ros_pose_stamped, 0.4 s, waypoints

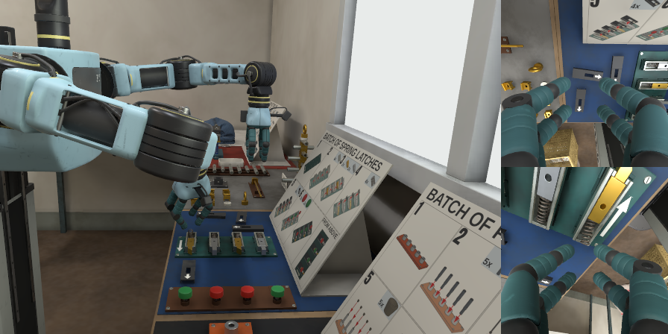R 326 42 61, -9 35 -93, -90 -44 -8, 20, tips 19 -18 131, 19 18 131, -19 18 131, -19 -18 131. L 507 196 190, 0 0 -100, 0 -100 0, 30, tips 18 23 131, 19 -23 131, -19 -23 131, -19 23 131. Base. Camera 371 -888 419, 11 97 -24, 99 -10 4
right_pose: {position: {x: 0.3263, y: 0.0421, z: 0.0610}, orientation: {x: -0.837, y: 0.516, z: 0.131, w: 0.126}}
right_gripper: {position: 0.0202}
right_thumb: {thumb_x: 0.0186, thumb_y: -0.0184, thumb_z: 0.1314}
right_index: {index_x: 0.0186, index_y: 0.0180, index_z: 0.1310}
right_middle: {middle_x: -0.0186, middle_y: 0.0181, middle_z: 0.1308}
right_ring: {ring_x: -0.0186, ring_y: -0.0178, ring_z: 0.1311}
left_pose: {position: {x: 0.5074, y: 0.1965, z: 0.1899}, orientation: {x: 1.000, y: 0.001, z: 0.001, w: 0.002}}
left_gripper: {position: 0.0299}
left_thumb: {thumb_x: 0.0185, thumb_y: 0.0232, thumb_z: 0.1311}
left_index: {index_x: 0.0186, index_y: -0.0229, index_z: 0.1314}
left_middle: {middle_x: -0.0186, middle_y: -0.0232, middle_z: 0.1314}
left_ring: {ring_x: -0.0186, ring_y: 0.0232, ring_z: 0.1314}
base: {forward: 0.0000, left: 0.0000, turn_left: 0.000}

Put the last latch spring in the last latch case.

right_pose: {position: {x: 0.3265, y: 0.0441, z: 0.0610}, orientation: {x: -0.753, y: 0.621, z: 0.134, w: 0.170}}
right_gripper: {position: 0.0196}
right_thumb: {thumb_x: 0.0186, thumb_y: -0.0182, thumb_z: 0.1306}
right_middle: {middle_x: -0.0186, middle_y: 0.0173, middle_z: 0.1311}
left_pose: {position: {x: 0.5068, y: 0.1966, z: 0.1897}, orientation: {x: 1.000, y: 0.001, z: 0.001, w: 0.002}}
left_gripper: {position: 0.0312}
left_index: {index_x: 0.0186, index_y: -0.0235, index_z: 0.1310}
left_middle: {middle_x: -0.0186, middle_y: -0.0235, middle_z: 0.1314}
left_ring: {ring_x: -0.0186, ring_y: 0.0232, ring_z: 0.1315}
base: {forward: -0.0001, left: 0.0000, turn_left: 0.000}
